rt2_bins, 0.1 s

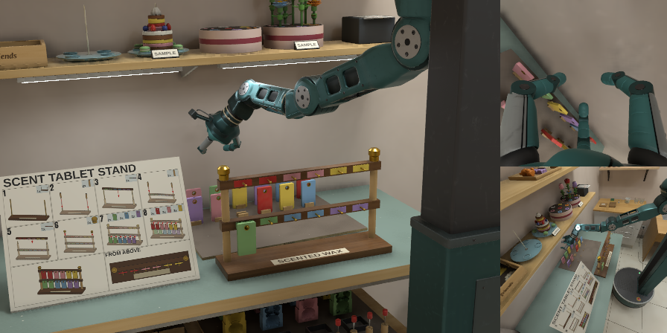R 798 226 222, 82 4 -58, 33 -85 41, 64, tips 0 -40 153, 35 20 153, -35 20 153. Base. Camera -935 697 667, 91 -31 -28, -33 -94 -3

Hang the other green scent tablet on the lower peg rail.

0 128 128 126 128 128 128 146 128 128 128 128 128 128 128 128 128 128 128 128
